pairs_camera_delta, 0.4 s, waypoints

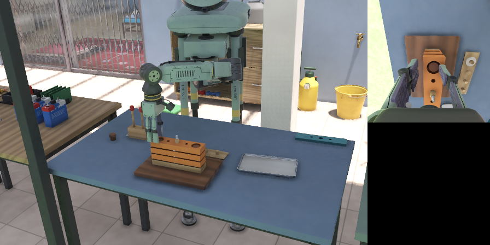R -105 47 1537, 6 91 41, 42 -40 82, 46. Base. Camera 826, -6 -91 -42

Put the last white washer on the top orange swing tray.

position x=+3 y=-8 z=+11 rotation rx=+0.1 ry=+0.0 rz=+0.0 | base forward=+0 left=+0 turn_left=+0.0
